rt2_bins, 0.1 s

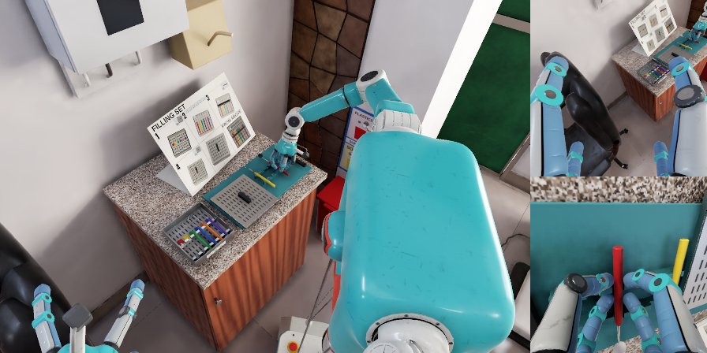R 337 -524 790, 18 29 -94, 95 19 25, 20, tips 0 -16 123, 17 0 123, 0 17 123, -17 0 123. L 441 330 1341, 47 -71 -52, -62 -69 38, 126, tips 0 73 123, 73 0 123, 0 -73 123, -73 0 123. Base. Camera 202 442 1792, 13 -66 -74, -98 -21 1

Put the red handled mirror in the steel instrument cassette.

0 128 128 128 128 128 128 231 128 130 128 127 128 128 128 126 128 130 128 128 128 128 128 128 128 128 0 128 128 128 128 128 128 128 128 128 128 128 128 128 128 128
